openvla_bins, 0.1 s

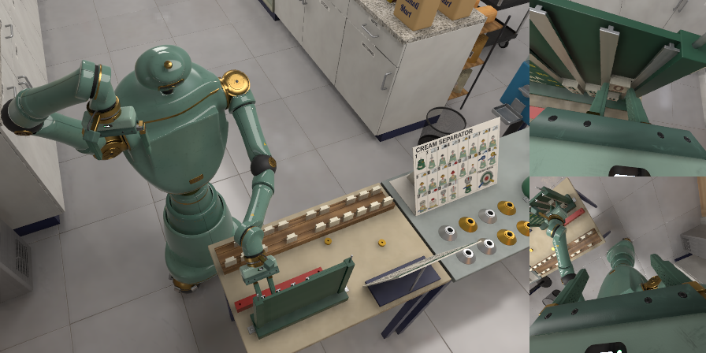R -351 -62 971, 3 65 76, -99 12 -7, 110. L 10 381 1228, 28 95 16, -92 31 -24, 31. Base. Camera 1364, 0 -61 -79

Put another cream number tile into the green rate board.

128 128 128 128 128 128 255 128 136 139 128 128 128 45 128 128 128
